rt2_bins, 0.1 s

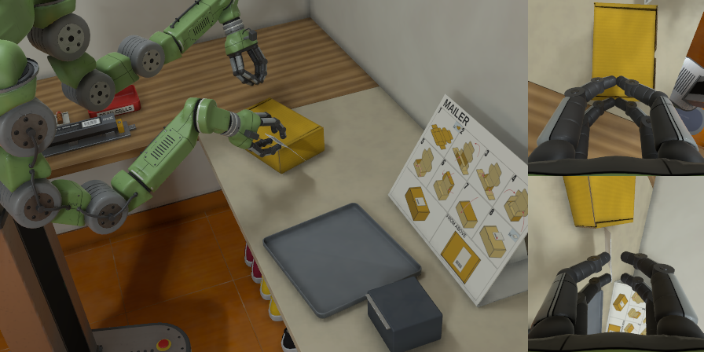R 563 150 164, 66 44 -62, 51 34 79, 14, tips 18 -15 147, 18 15 146, -18 15 146, -18 -15 147. L 525 452 174, 27 -38 -89, -81 -58 0, 0, tips 19 6 146, 18 -7 146, -18 -8 146, -18 5 146. Base. Camera 563 -1337 1134, -2 81 -59, 99 -5 -10

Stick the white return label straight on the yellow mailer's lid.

0 129 129 129 128 128 128 227 128 129 128 128 128 128 128 128 128 128 128 128 134 126 123 128 128 128 255 128 128 128 128 128 128 128 128 128 128 128 128 128 128 128
